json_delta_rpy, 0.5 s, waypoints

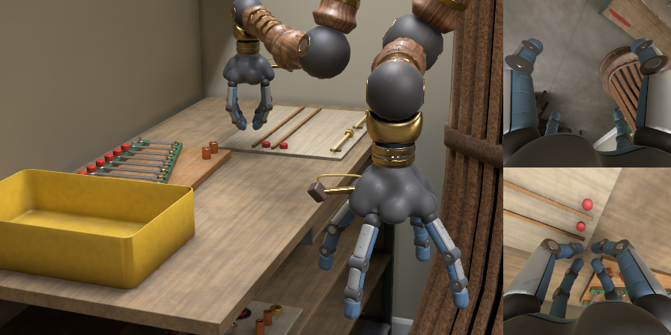R 220 -630 84, 1 0 -100, 95 31 0, 29, tips 0 -24 179, 24 0 179, 1 25 179, -24 0 178. L 476 328 105, 0 0 -100, 44 -90 0, 195, tips 0 110 179, 110 0 179, 0 -110 179, -110 0 179. Base. Camera 1157 1236 653, -43 -85 -32, -89 46 -2

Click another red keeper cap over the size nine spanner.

{"right": {"position": {"x": -45.5, "y": 7.7, "z": -24.0}, "rotation": {"roll": 0.3, "pitch": 0.6, "yaw": 2.5}, "thumb": {"thumb_x": 0.0, "thumb_y": -0.2, "thumb_z": 0.1}, "index": {"index_x": -0.5, "index_y": 0.2, "index_z": -0.6}, "middle": {"middle_x": 0.0, "middle_y": 0.1, "middle_z": 0.0}, "ring": {"ring_x": -0.2, "ring_y": 0.2, "ring_z": -0.1}}, "left": {"position": {"x": -0.2, "y": 0.2, "z": 0.0}}, "base": {"forward": 0.0, "left": -0.3, "turn_left": 0.0}}
